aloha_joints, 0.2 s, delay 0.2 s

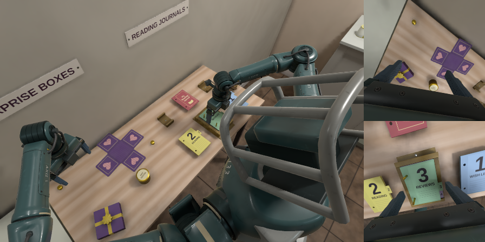R joints 107 49 -109 119 -83 80 -122, 391 -186 71, 0 -1 -100, 16 -99 1, 102. L joints 131 63 -125 89 -73 93 -129, 462 410 185, 1 0 -100, 50 -87 0, 110. Torso joints 299. Base. Camera 33 274 822, 46 -34 -82, -60 -80 -1
[2.293, 1.103, -2.173, 1.553, -1.273, 1.628, -2.252, 1.00, 1.873, 0.851, -1.908, 2.079, -1.454, 1.389, -2.123, 0.93, 0.299, 0.000, 0.000, 0.000]

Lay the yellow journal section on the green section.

[2.293, 1.103, -2.173, 1.553, -1.273, 1.628, -2.253, 1.00, 1.889, 0.709, -1.840, 2.068, -1.389, 1.414, -1.994, 1.00, 0.298, 0.000, 0.000, 0.000]
